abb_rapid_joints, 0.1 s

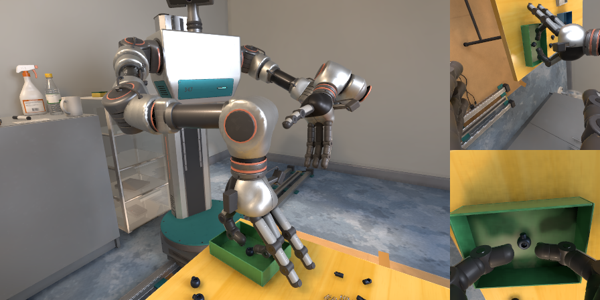R joints 62 22 -61 60 59 -91 19, 720 -280 15, 0 0 -100, 98 21 0, 20, tips 0 -20 128, 23 101 130, 0 17 130, -23 101 130. L joints 58 19 -56 73 -97 58 -52, 655 -56 163, 21 -74 -64, -6 -66 74, 126, tips 0 76 145, 23 -74 147, 0 -74 147, -23 -74 147. Torso joints 517. Camera 1012 -522 308, -80 54 -26, 57 82 -4
T_ROB_R: MoveAbsJ [61.9,21.9,-61.5,60.1,59.5,-90.9,19.1], vmax, fine, tool0;
T_ROB_R: g_MoveTo 19.9;
T_ROB_R: Set_thumb [0.0,-20.2,127.9];
T_ROB_R: Set_index [23.0,101.2,130.4];
T_ROB_R: Set_middle [0.0,17.4,129.8];
T_ROB_R: Set_ring [-23.0,101.2,130.5];
T_ROB_L: MoveAbsJ [58.3,18.6,-55.8,73.3,-97.4,58.3,-51.7], vmax, fine, tool0;
T_ROB_L: g_MoveTo 126.1;
T_ROB_L: Set_thumb [0.0,75.9,145.1];
T_ROB_L: Set_index [23.0,-74.1,146.5];
T_ROB_L: Set_middle [0.0,-74.1,146.5];
T_ROB_L: Set_ring [-23.0,-74.1,146.5];
Set_torso [517.1];

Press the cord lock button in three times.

T_ROB_R: MoveAbsJ [64.5,23.6,-61.5,64.0,61.7,-94.5,21.1], vmax, fine, tool0;
T_ROB_R: g_MoveTo 20.8;
T_ROB_R: Set_thumb [0.0,-20.5,128.3];
T_ROB_R: Set_index [23.0,101.9,130.1];
T_ROB_R: Set_middle [0.0,18.3,130.8];
T_ROB_R: Set_ring [-23.0,101.8,130.1];
T_ROB_L: MoveAbsJ [58.4,18.6,-55.8,73.3,-97.4,58.4,-51.6], vmax, fine, tool0;
T_ROB_L: Set_thumb [0.0,75.9,144.8];
Set_torso [516.0];
